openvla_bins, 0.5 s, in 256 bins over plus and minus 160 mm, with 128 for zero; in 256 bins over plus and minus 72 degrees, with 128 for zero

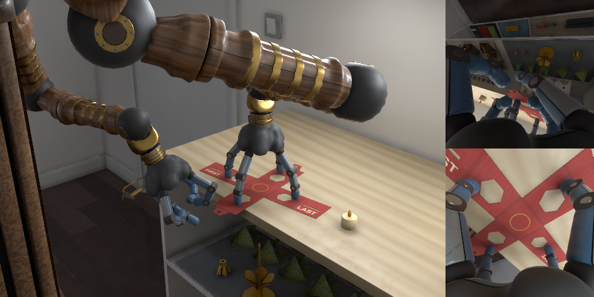R 102 93 1485, 2 91 42, 81 23 -54, 193, tips 0 -106 179, 106 0 179, -1 107 178, -107 0 178. L -72 177 1368, 50 83 25, -83 38 41, 14, tips 0 0 178, 34 0 132, 0 -34 132, -34 0 132. Base. Camera 725, -2 -91 -42

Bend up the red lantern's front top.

129 126 131 128 128 128 232 128 128 128 128 128 128 129 127 129 129 128 129 131 133 123 128 127 128 19 128 128 128 128 128 128 128 128 128 128 128 128 128 128 128
